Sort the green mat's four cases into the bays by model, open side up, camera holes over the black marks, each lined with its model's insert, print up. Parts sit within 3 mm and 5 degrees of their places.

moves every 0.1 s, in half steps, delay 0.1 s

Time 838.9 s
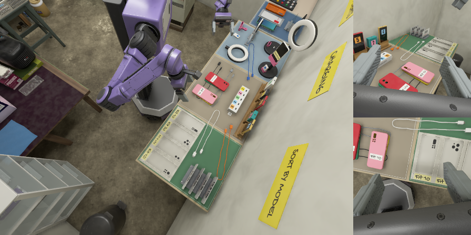C571 R525663338541591492476502403094e437662326 L580674438495507400400507506094e548623553

hold
R500494500 L500494500
R500482500e500482500 L500482500e500482500
R500462500e500462500 L500462500e500464500
R500442500e502444499 L500442500e498444501
R498430501e503434496 L498430501e496434502
R498430501e503434496 L498430501e496434502
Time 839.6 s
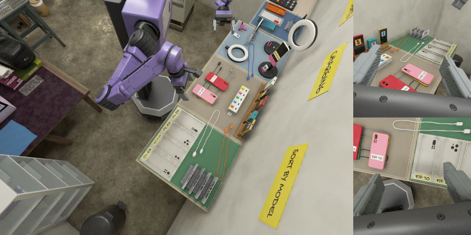C571 R525659338541591492476502403094e437658326 L580670438495507400400507506094e548619553

R500434500e502438499 L500434500e498438501
R500444500e497442504 L500444500e502442499
R500460500e495456504 L500460500e505454497
hold
L500492500
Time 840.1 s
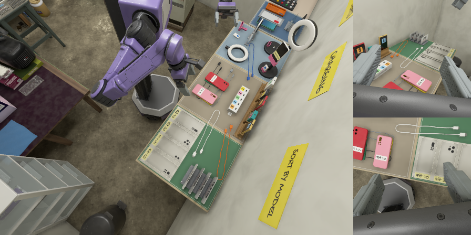C571 R525647338541591492476502403094e437647326 L580658438495507400400507506094e548608553

hold
hold
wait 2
B500500499
B500500493
B499500481
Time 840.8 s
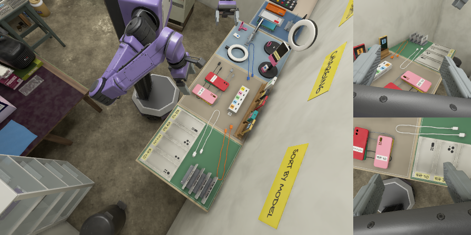C571 R525646338541591492476502403094e437645326 L580657438495507400400507506094e548606553

B499500465
B499500452
R496500497 L498498496 B499500441
L498500496 B498500432
R497500499 B498500424
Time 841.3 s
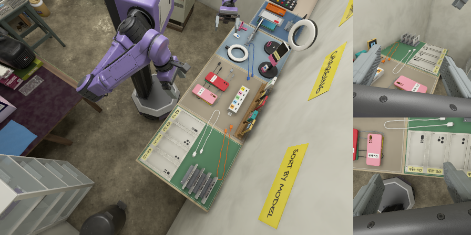C571 R510646332539591487464502407094e421645331 L577657424483507402402507518094e559606542

L497500499 B498500418
B498500416
B498500416
B498500419
B498500423
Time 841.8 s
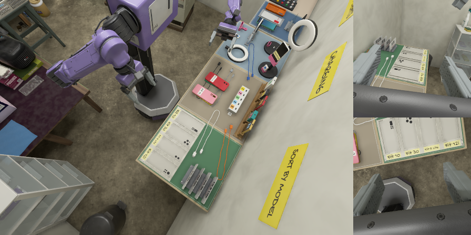C571 R470646325534591476438502422094e383646353 L562657392454507412412507546094e583606507

B498500431
B498500440
B498500452
B499500464
R503500501 L503500501 B500500478
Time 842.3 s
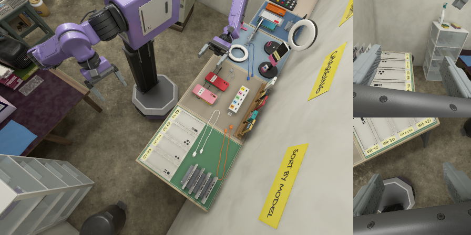C571 R444646327528591470423502436094e366646369 L548657375437507422423507563094e590606487

R504500500 L504500503
R506500499 L505500502
hold
hold
hold
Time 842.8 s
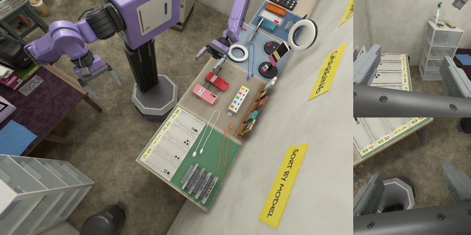C571 R440646328527591469421502439094e363645373 L545657372434507425425507566094e591606482

hold
hold
hold
R502506499509506496500 L502500499502498499500
R505512497520514491500 L502502499506496499500
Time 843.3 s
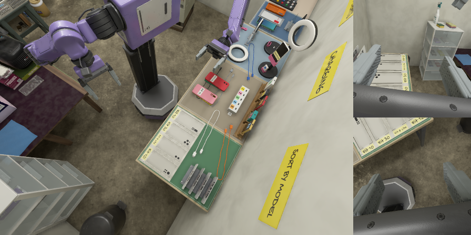C571 R440646328527591469421502439094e363645372 L545657372434507425425507566094e591606482

R506520495533524485500 L504504498513494499500
R510526493543532480500 L505506496519490498500
R515532491556544474500 L506508495524484495500
R523538487570558470500 L508512494531480495500
R530542484584572467500 L511516495537474494500
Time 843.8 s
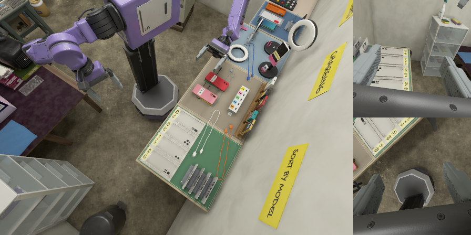C571 R442650326533593486413524457094e363644372 L546658371439515422422502562094e590604483

R535546479595584467500 L513518494541470494500
R541548474600592469500 L513522494546466494500
R544548471602598472500 L514524496546466494500
R548546466603600478500 L514526498544464495500
R551544463602602483500 L513528500541464494500
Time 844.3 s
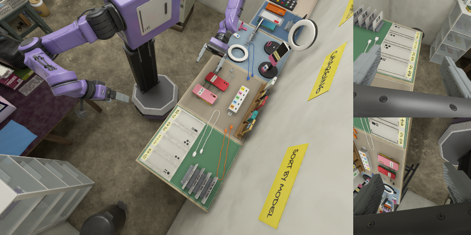C571 R449659323552583518416546529094e364640369 L548662370455538419411490545094e586595483

R555544457603602485500 L513528500539464493500
R557546451603602489500 L512530501537466494500
R557548447604602491500 L512528501533468495500
R558550444605602493500 L510528502529468495500e517528494
R559552442606600495500 L511528504527468496500e518530492
